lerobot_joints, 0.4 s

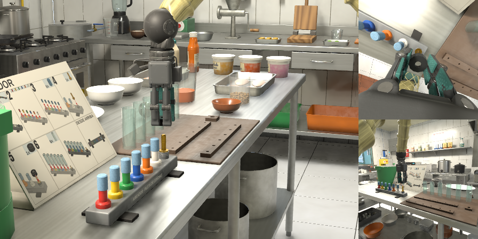R joints 142 15 20 102 -31 -49 -137, 744 -168 1025, -1 0 -100, -23 -97 0, 39. Torso joints 623. Base. Camera 803 1324 1388, -7 -97 -24, -100 7 -1
{"j1.pos": 142.2, "j2.pos": 14.6, "j3.pos": 19.7, "j4.pos": 102.4, "j5.pos": -31.4, "j6.pos": -49.1, "j7.pos": -137.3, "grip.pos": 35, "t1.pos": 623.5, "forward.pos": 0.0, "left.pos": 0.0, "turn_left.pos": 0.0}

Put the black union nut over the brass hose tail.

{"j1.pos": 139.2, "j2.pos": 14.0, "j3.pos": 18.9, "j4.pos": 103.0, "j5.pos": -32.7, "j6.pos": -45.3, "j7.pos": -136.3, "grip.pos": 31, "t1.pos": 623.5, "forward.pos": 0.1, "left.pos": 0.1, "turn_left.pos": 0.0}
